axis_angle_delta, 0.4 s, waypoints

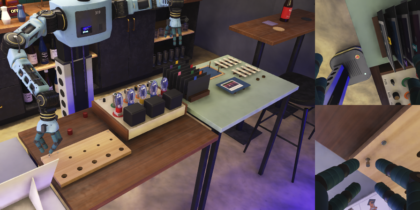R 523 -523 64, 18 -21 -96, 76 65 0, 20, tips 19 -18 131, 19 18 131, -19 18 131, -19 -18 131. L 372 399 305, 0 0 -100, 93 -37 0, 112, tips 19 66 131, 19 -66 131, -19 -66 131, -19 66 131. Base. Camera 1516 -935 952, -57 62 -54, 71 71 7

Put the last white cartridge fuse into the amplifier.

right position: 1.3 -1.3 -2.2; gripper: 2.0; thumb: 0.0 0.0 0.0; index: 0.0 0.0 0.0; middle: 0.0 0.0 0.0; ring: 0.0 0.0 0.0
left position: 0.0 0.0 0.0; rotation: -0.14 0.99 -0.02 0.1
base: 0.0 0.0 0.0
